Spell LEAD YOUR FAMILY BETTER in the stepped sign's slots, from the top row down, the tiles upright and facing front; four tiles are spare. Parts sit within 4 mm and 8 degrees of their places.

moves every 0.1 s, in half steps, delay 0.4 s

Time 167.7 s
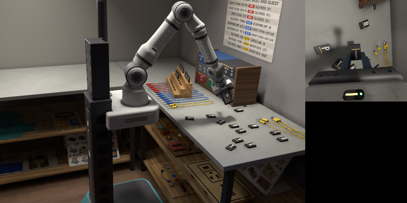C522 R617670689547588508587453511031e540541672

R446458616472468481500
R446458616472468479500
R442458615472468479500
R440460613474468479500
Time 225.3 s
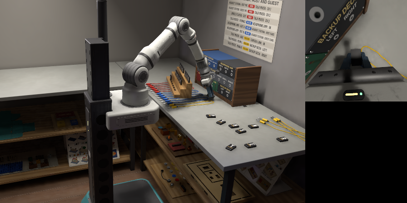C522 R607687754533593484457500410031e541565719

R509518399493536494500
R507522432495526497500
R504528466497514497500
R501532488
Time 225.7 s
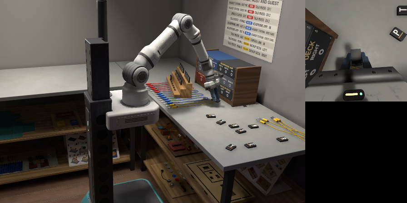C522 R610686727530591472431500427031e545560708

R500530500
R500524502
R500514500
hold
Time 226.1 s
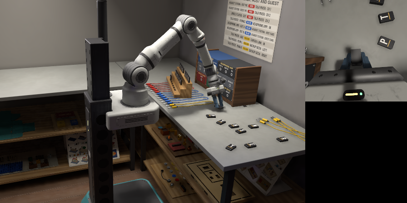C522 R612690712526589463419500442031e550562704

hold
R500504500500500500513
R500500500502500500500
R499498498511500507500
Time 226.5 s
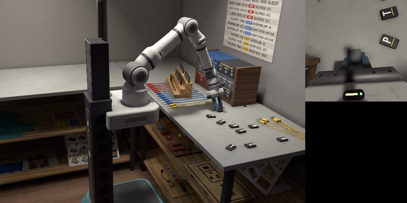C522 R612694712526589463418500442031e552565705

R497494497519500515500
R499494498531500522500
R502496500541500527500
R502500499544500530500
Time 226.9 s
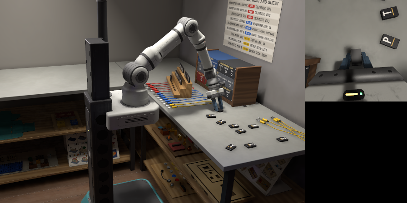C522 R612694712526589463418500442039e551565705

R502502499547498533500
R502500499553498536500
R502498499560500540500
R502496500563500543500
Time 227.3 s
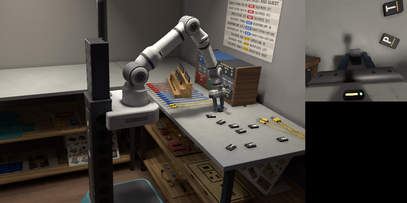C522 R611694711513597481418500442044e553562698

R501498502561498542500
R504502501548498531500
R502504500532500520478
hold
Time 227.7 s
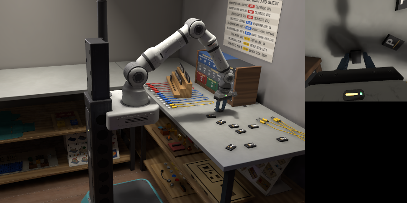C522 R612694710489598515418500442044e561565685

R498502500505500503500
hold
R498502500
hold
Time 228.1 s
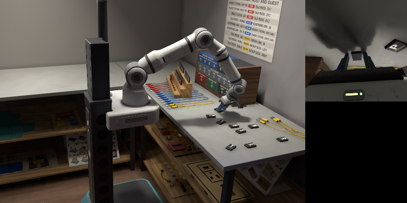C522 R612694710468584545418500442044e570575675

hold
hold
R498486500
R498472500496500501500
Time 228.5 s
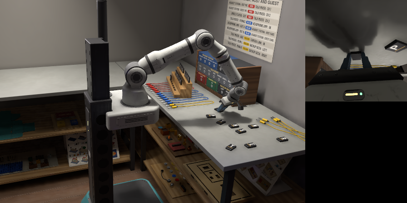C522 R612694710467582547418500442031e570577674

R496468501484498498500
R491476502468496496500
R488480505448496493500
R487478509433498487500
R487476509424502481500
R490476508422504474500
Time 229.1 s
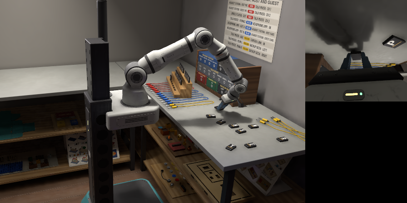C522 R612690710467584544419498442031e568573675

R495480505422506468500
R499484504424506464500
R501486502428506457500
R504486501432506452500
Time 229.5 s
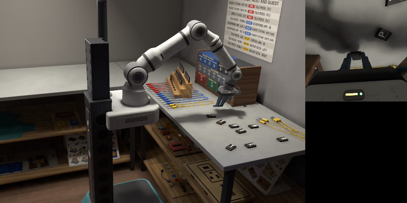C522 R610686712474596506418482445031e560565687

R503488503437504449500
R503492503443500448500
R504496501455498458500
R502502500469498467500
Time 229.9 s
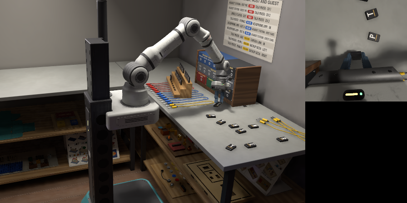C522 R609682713497591458411478460031e553565703

R500516498484498482500
R500530498
R500532498
R500524500
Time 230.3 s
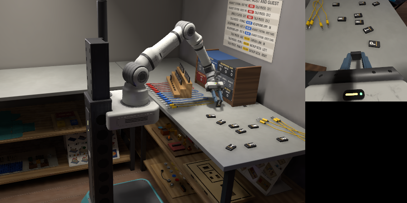C522 R610681713523565427406495465031e549573717

R498514500
R498506500
hold
hold
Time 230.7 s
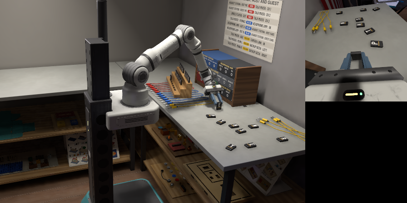C522 R611685713529557423406500465031e550578721

R498504500
R498502500502502500521
hold
hold
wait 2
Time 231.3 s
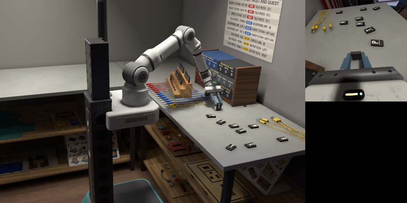C522 R611686713529557423406500465031e550579721

R500498500
R500498500504500501500
R500498500513500505500
R500500498528500511500
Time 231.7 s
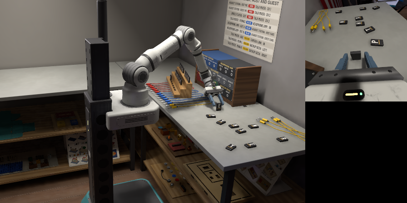C522 R610686713529557423406500465052e550579721

R501500496549500519500
R501500496566500525500
R500500498576500527500
R500500500579498528500
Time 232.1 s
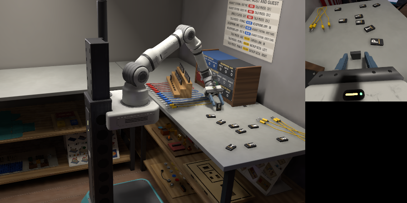C522 R610686713527562426406500465052e550578720

R502500500576500525500
R502498499568500524500
R502500499563500522500
R502500499561498522500
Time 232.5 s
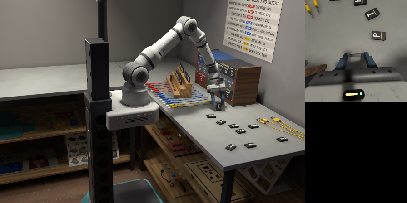C522 R610687713514591461406499465052e550564706

R500500498566498525500
R500500500572500526500
R502500500576500527500
R502500500572500524500
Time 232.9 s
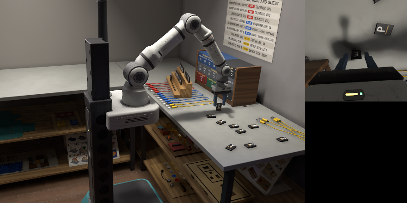C522 R611687712498600506406500465052e553558690

R502498500559498519500
R502498500540500512500
R500498502523500508500
hold
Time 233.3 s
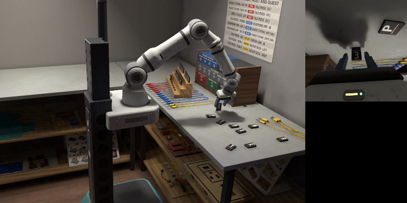C522 R611687712481584550406500465052e562563675

hold
hold
R496500501500500500494
R492502500500500500470
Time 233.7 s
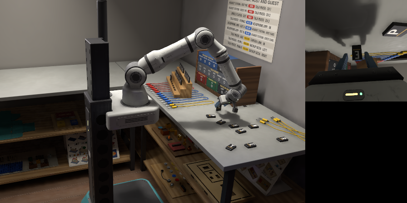C522 R611687712475567569406500465052e569573668

hold
hold
hold
hold
hold
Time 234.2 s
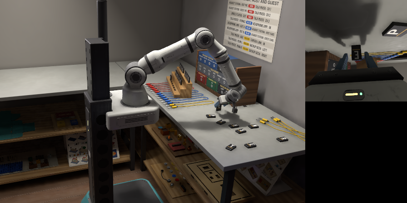C522 R610687712475567570406500465049e569573667

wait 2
R500482500
R498464501500502500500
R494452517498508501500
R486452538495514503500
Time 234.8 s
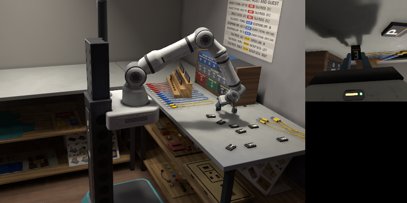C522 R610687712475567570406500465031e569573667

R476452570492524506500
R466450593490532508500
R458448609490536508500
R457448613490538506500
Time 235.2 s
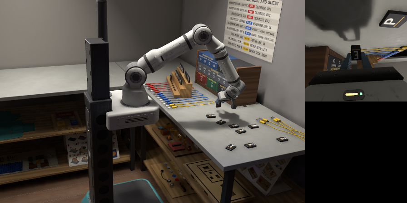C522 R609680714477568570405499469031e566568668

R455448612491538504500
R454448610493540502500
R452448609493540502500
R452448608495540503500
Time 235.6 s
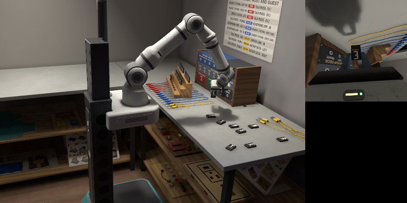C522 R602671732489572569401494490031e556556677

R450446607498540501500
R446446606498540500500
R442448605499540498500
R439454604500542498500
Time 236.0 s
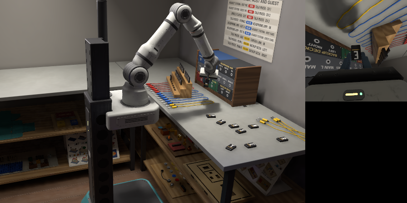C522 R593661755506576565402492518031e539545688

R437460604500544498500
R433466601501544496500
R433472594501540494500
R435480587501538494500
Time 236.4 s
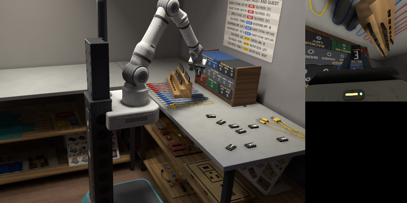C522 R583650776525577559411494545031e523538696

R433492584501540494500
R425508586500544494500
R418524587500546492500
R417540582500548492500
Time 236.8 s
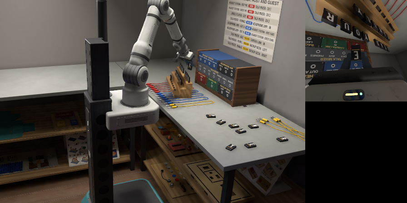C522 R569644795543575550428496569031e510537705

R425560576500548492500
R432574572500548492500
R449588561502544492500
R469596548502536492500
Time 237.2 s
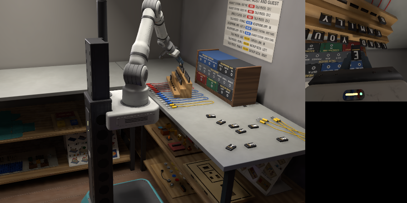C522 R554646812560572534452498588031e500543720

R490590531501524494500
R500574515
R505546503500504500500
R505522497
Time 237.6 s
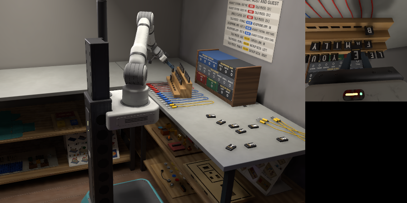C522 R542661825572568513483500598031e492563741

R502506499500500500500
hold
hold
hold
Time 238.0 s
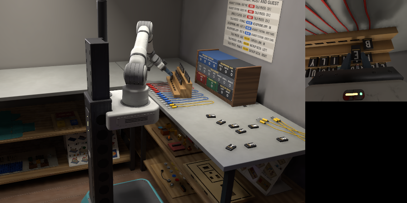C522 R542675828574567507491500600031e491578751

R498504500498500501500
R496512499495498503500
R498520500
R500522498
R500524498
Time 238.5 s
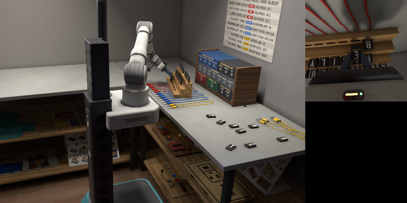C522 R542675828574567507490500600031e491578751

R500524500
R500522500
R500520500
hold
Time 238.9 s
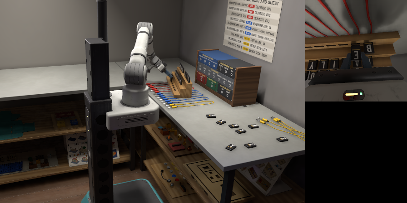C522 R542678828573568506490502599031e491580752

hold
R498506500
R498510500
R500514500
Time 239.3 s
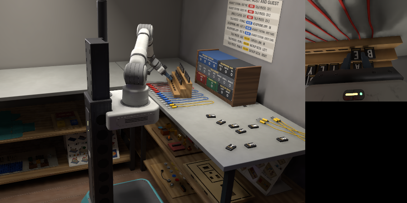C522 R542683828573568506490502599031e491583753

R500516500
R500518500
hold
hold
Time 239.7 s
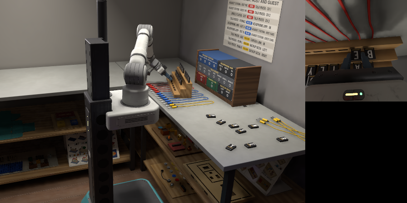C522 R542683828574567507489502599031e491584753

R500510500
R500504500499500504510
R500502500499500504504
hold
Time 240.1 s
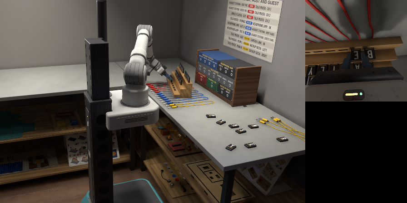C522 R541683828575566507490502599031e491584754

hold
hold
hold
R498496500
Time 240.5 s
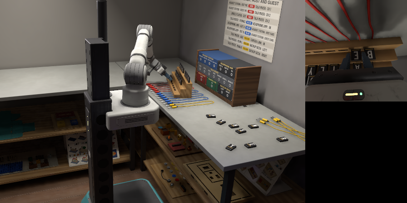C522 R542683828574567506490502599039e491584753

R490482499
R480464497
R479448493502496499500
R489442485502492499500
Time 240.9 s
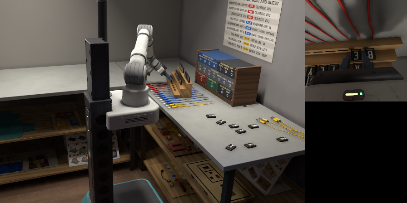C522 R542683828573568506490502599035e491584753

R516430469503484497500
R543420451501478494509
R566416434501472494500
R576420427501470494500
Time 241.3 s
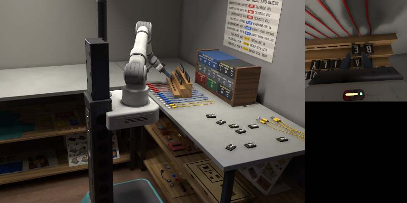C522 R538676827574567508488501599035e489579751

R582432420502470499500
R584444414503472503500
R583464408503472511500
R582480403502474517500
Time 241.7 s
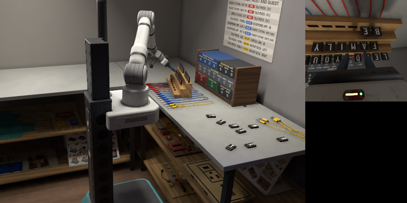C522 R547661817573565521472501596044e493561740

R580500396500478523500
R575514393501480529500
R569528390499484535500
R563534388496486538500
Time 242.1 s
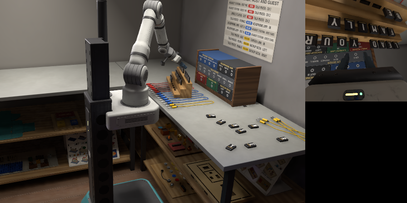C522 R564651800564567537453497588044e502545721

R556536384492486539500
R549538380490486539500
R545540373486486538500
R542542375483486535500
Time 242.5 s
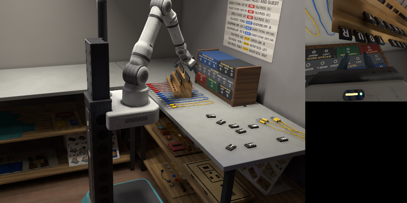C522 R578654778544579544444486582044e513538705

R541542372477484533500
R539540372472484530500
R538538367468486529500
R536538367466488527500
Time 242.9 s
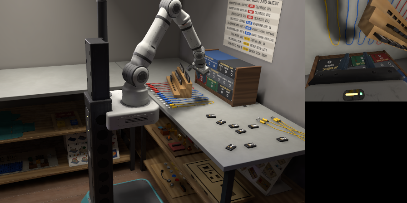C522 R588661754517590541441476577044e526539695

R536536367464488528500
R534536366462488528500
R536534365458488527500
R534532364456488526500
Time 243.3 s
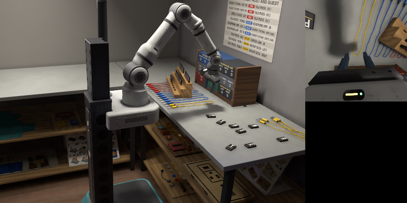C522 R596669728494597523439478576044e539545689

R534530364454488526500
R533530370453490523500
R529530388458490520500
R520530412465492516500
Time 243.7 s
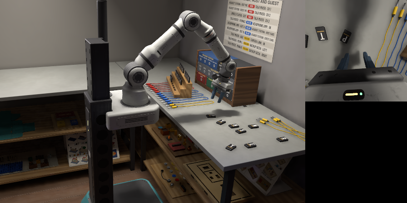C522 R603676701474597497436486576044e551554684

R509534449479494511500
R502534478
R499524496498498501500
R500512502
